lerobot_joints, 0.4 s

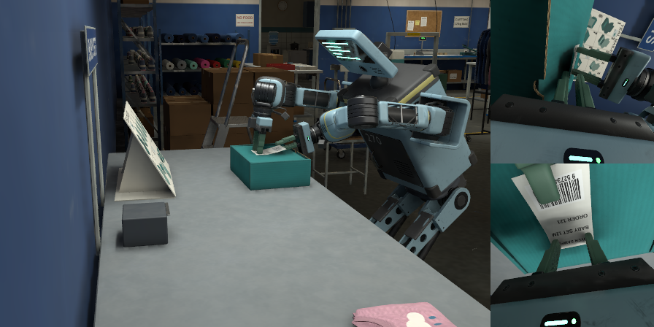R joints 131 8 -86 63 88 -95 -117, 633 -38 107, 13 -2 -99, 13 99 0, 45. L joints 134 9 -109 119 18 -95 22, 547 -32 112, 96 -12 -25, 25 -4 97, 13. Torso joints 307. Base. Camera 1395 1655 515, -38 -89 -24, -92 39 0
{"right_j1.pos": 131.2, "right_j2.pos": 8.1, "right_j3.pos": -85.9, "right_j4.pos": 63.2, "right_j5.pos": 87.8, "right_j6.pos": -94.6, "right_j7.pos": -117.3, "right_grip.pos": 41, "left_j1.pos": 133.8, "left_j2.pos": 9.2, "left_j3.pos": -109.1, "left_j4.pos": 119.3, "left_j5.pos": 18.1, "left_j6.pos": -94.9, "left_j7.pos": 21.6, "left_grip.pos": 12, "t1.pos": 306.6, "forward.pos": 0.0, "left.pos": 0.0, "turn_left.pos": 0.0}

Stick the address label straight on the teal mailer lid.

{"right_j1.pos": 131.0, "right_j2.pos": 8.1, "right_j3.pos": -86.0, "right_j4.pos": 63.2, "right_j5.pos": 87.7, "right_j6.pos": -94.4, "right_j7.pos": -117.3, "right_grip.pos": 41, "left_j1.pos": 133.8, "left_j2.pos": 9.1, "left_j3.pos": -109.0, "left_j4.pos": 119.6, "left_j5.pos": 18.2, "left_j6.pos": -95.3, "left_j7.pos": 21.7, "left_grip.pos": 12, "t1.pos": 306.4, "forward.pos": 0.0, "left.pos": 0.0, "turn_left.pos": 0.0}
